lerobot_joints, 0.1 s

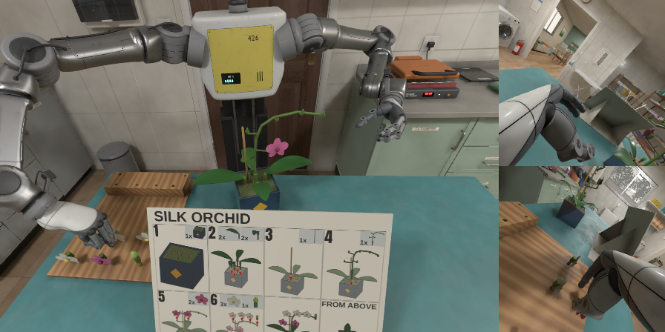R joints 79 73 -117 71 -14 53 68, 630 -403 68, 4 1 -100, 14 99 2, 11, tips 15 31 134, 17 70 135, 7 47 80, -11 44 71. L joints -44 71 12 140 55 -1 86, 423 351 201, 34 -90 -26, -93 -36 0, 61, tips 12 -12 134, 25 -90 135, 6 -89 135, -11 -44 71. Torso joints 774. Base. Camera 1025 -40 593, -78 4 -63, 8 100 -5
{"right_j1.pos": 78.6, "right_j2.pos": 72.9, "right_j3.pos": -116.7, "right_j4.pos": 71.0, "right_j5.pos": -13.7, "right_j6.pos": 53.3, "right_j7.pos": 68.2, "right_grip.pos": 11, "right_thumb_x.pos": 15.4, "right_thumb_y.pos": 31.5, "right_thumb_z.pos": 133.9, "right_index_x.pos": 16.8, "right_index_y.pos": 70.0, "right_index_z.pos": 135.4, "right_middle_x.pos": 6.8, "right_middle_y.pos": 47.2, "right_middle_z.pos": 80.0, "right_ring_x.pos": -10.7, "right_ring_y.pos": 43.6, "right_ring_z.pos": 71.4, "left_j1.pos": -44.1, "left_j2.pos": 71.0, "left_j3.pos": 12.4, "left_j4.pos": 140.5, "left_j5.pos": 55.0, "left_j6.pos": -1.0, "left_j7.pos": 86.0, "left_grip.pos": 59, "left_thumb_x.pos": 12.3, "left_thumb_y.pos": -12.1, "left_thumb_z.pos": 133.8, "left_index_x.pos": 25.3, "left_index_y.pos": -89.8, "left_index_z.pos": 135.1, "left_middle_x.pos": 6.4, "left_middle_y.pos": -89.2, "left_middle_z.pos": 134.8, "left_ring_x.pos": -10.6, "left_ring_y.pos": -43.6, "left_ring_z.pos": 71.0, "t1.pos": 774.1, "forward.pos": 0.0, "left.pos": 0.0, "turn_left.pos": 0.0}

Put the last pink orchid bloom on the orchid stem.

{"right_j1.pos": 78.4, "right_j2.pos": 72.4, "right_j3.pos": -116.7, "right_j4.pos": 70.3, "right_j5.pos": -13.5, "right_j6.pos": 53.5, "right_j7.pos": 68.1, "right_grip.pos": 10, "right_thumb_x.pos": 15.5, "right_thumb_y.pos": 31.0, "right_thumb_z.pos": 133.9, "right_index_x.pos": 16.5, "right_index_y.pos": 70.3, "right_index_z.pos": 135.4, "right_middle_x.pos": 6.9, "right_middle_y.pos": 47.1, "right_middle_z.pos": 79.6, "right_ring_x.pos": -10.7, "right_ring_y.pos": 43.6, "right_ring_z.pos": 71.5, "left_j1.pos": -44.1, "left_j2.pos": 71.1, "left_j3.pos": 12.4, "left_j4.pos": 140.5, "left_j5.pos": 55.0, "left_j6.pos": -1.1, "left_j7.pos": 86.0, "left_grip.pos": 59, "left_thumb_x.pos": 12.6, "left_thumb_y.pos": -11.8, "left_thumb_z.pos": 133.8, "left_index_x.pos": 25.3, "left_index_y.pos": -89.9, "left_index_z.pos": 135.1, "left_middle_x.pos": 6.4, "left_middle_y.pos": -89.4, "left_middle_z.pos": 134.8, "left_ring_x.pos": -10.6, "left_ring_y.pos": -43.6, "left_ring_z.pos": 71.1, "t1.pos": 774.1, "forward.pos": 0.0, "left.pos": 0.0, "turn_left.pos": 0.0}
